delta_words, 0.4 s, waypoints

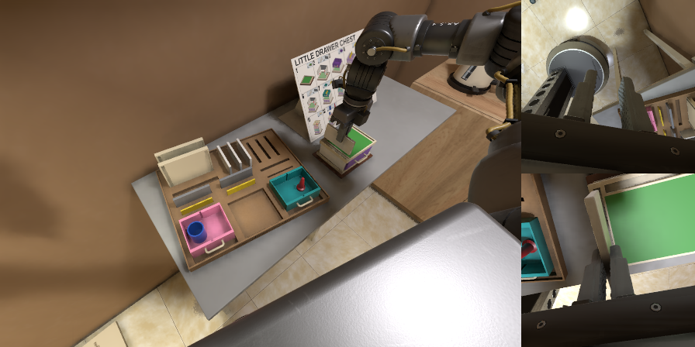R 249 502 528, 0 100 0, 80 1 60, 7. L -496 293 80, 0 100 0, 9 0 100, 26. Base. Camera 641, 0 79 61, 100 0 0

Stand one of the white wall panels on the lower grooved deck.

R right 1 down 13 away 1 tipaway 0 close 7 L left 1 down 1 away 1 tipaway 0 B500500501
